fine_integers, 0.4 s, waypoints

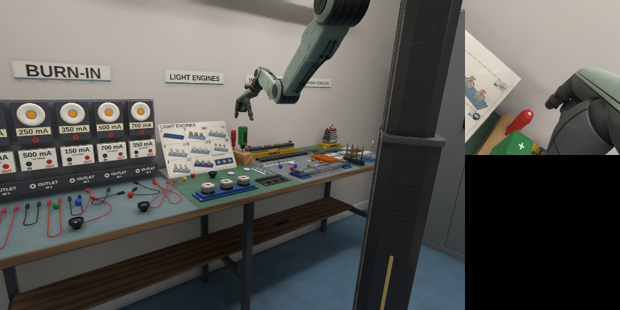R 618 -560 1083, 0 -3 -100, 91 -41 2, 81, tips 19 -13 147, 20 122 150, 8 53 89, -13 48 80. Base. Camera -24 826 1233, 44 -86 -24, -89 -46 2
61816,-55974,108284,26140,16894,-238,8145,1928,-1327,14739,2007,12168,14951,752,5288,8940,-1308,4823,7968,0,0,0

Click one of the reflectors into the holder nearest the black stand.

61956,-52588,107964,25816,17384,-219,7283,1931,-645,14849,1942,11499,14957,749,5284,8922,-1307,4844,7895,1,0,-1
